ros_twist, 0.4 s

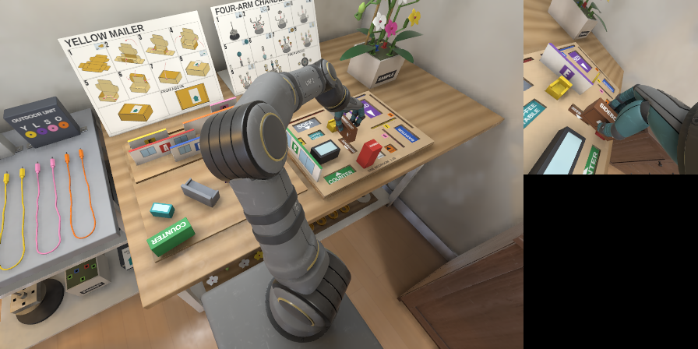R 360 -337 129, -7 -11 -99, -13 -99 11, 18, tips 13 24 104, 17 54 105, 3 55 105. Base. Camera 4 123 613, 53 -28 -80, -48 -88 0

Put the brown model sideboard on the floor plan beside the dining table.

twist: {linear: {x: 0.009, y: -0.082, z: -0.126}, angular: {x: -0.03, y: 0.01, z: 0.20}}
gripper: {position: 0.004}
thumb: {thumb_x: 0.000, thumb_y: 0.000, thumb_z: 0.000}
index: {index_x: 0.000, index_y: 0.000, index_z: 0.000}
middle: {middle_x: 0.000, middle_y: 0.000, middle_z: 0.000}
cmd_vel: {linear: {x: 0.000, y: 0.000}, angular: {z: 0.000}}
